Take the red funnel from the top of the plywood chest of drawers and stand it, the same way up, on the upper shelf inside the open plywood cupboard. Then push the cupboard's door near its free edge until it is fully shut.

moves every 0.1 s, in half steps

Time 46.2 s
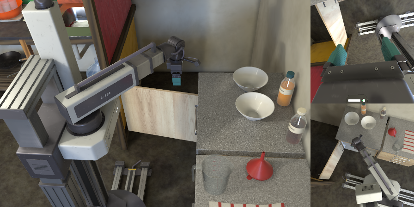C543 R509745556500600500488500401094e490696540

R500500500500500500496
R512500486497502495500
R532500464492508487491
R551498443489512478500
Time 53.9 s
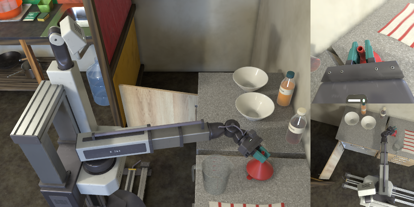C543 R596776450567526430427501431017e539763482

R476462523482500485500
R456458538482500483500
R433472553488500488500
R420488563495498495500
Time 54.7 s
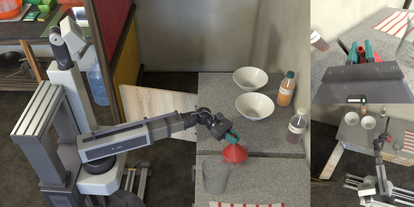C543 R567770473570513430429500430017e511763499

R413504568
R413504568502500502500
R413504568502498502500
R413502568
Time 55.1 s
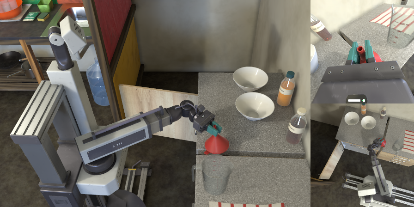C543 R551770486570515430429500429017e494763509

R411502567
R411504567
R413504570502498502500
R415506570504498503500
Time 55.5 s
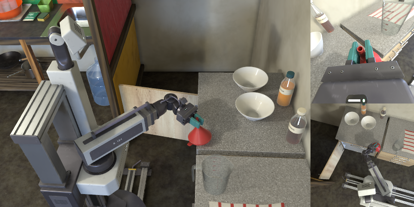C543 R530771502571516431430500428017e478763519

R416510572505498505500
R418516575507498507500
R428524578508498511500
R437534584514498516500
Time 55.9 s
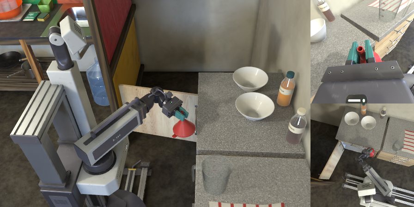C543 R514775517571523434432500427017e464763529

R461548585519498521500
R482558582524498526500
R501562575526498528500
R508560566526498528500
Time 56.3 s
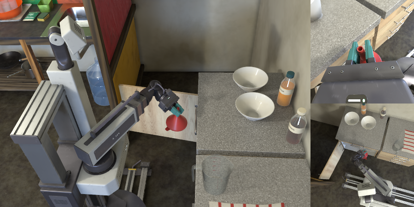C543 R511785533566545440433500426017e463763541

R510550554522498526500
R510538544517498519500
R504522525510498512500
hold
